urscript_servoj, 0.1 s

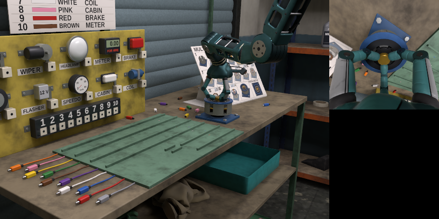R joints 19 18 79 -38 -84 -109, 459 -204 75, 0 0 -100, 1 100 0, 23, tips 0 -20 135, 17 10 136, -17 10 136. Torso joints 837. Base. Camera -205 1055 414, 57 -78 -26, -80 -60 1
servoj([0.3385, 0.3154, 1.3778, -0.6564, -1.4584, -1.9047])
rq_move(216)
set_thumb([0.000, -0.020, 0.135])
set_index([0.017, 0.010, 0.136])
set_middle([-0.017, 0.010, 0.136])
set_torso([0.837])
set_base([0.000, 0.000, 0.0000])

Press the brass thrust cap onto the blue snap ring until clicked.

servoj([0.3396, 0.3211, 1.3364, -0.6571, -1.4325, -1.8856])
rq_move(241)
set_thumb([0.000, -0.009, 0.128])
set_index([-0.001, -0.002, 0.122])
set_middle([0.001, -0.002, 0.120])
